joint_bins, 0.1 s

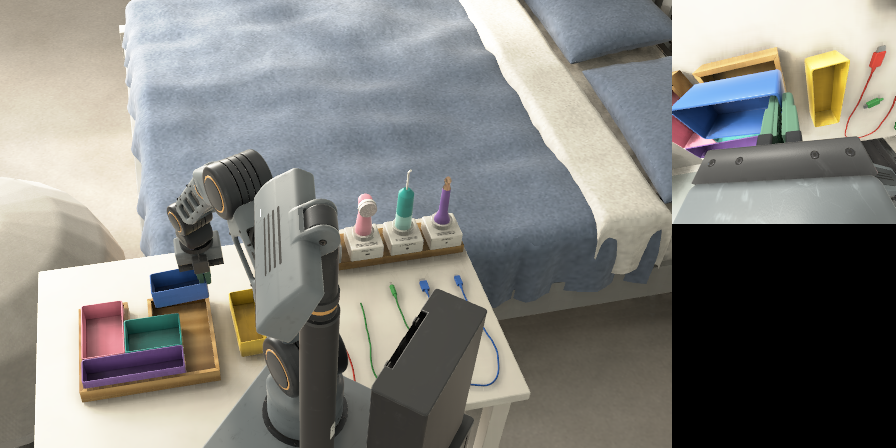R joints 27 35 109 -7 38 27, 438 -205 925, -6 -6 -100, -75 -66 8, 2. Torso joints 563. Base. Camera -405 783 2334, 34 -63 -70, -87 -49 3

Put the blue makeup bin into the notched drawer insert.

128 128 128 128 128 129 1 128 128 128 128
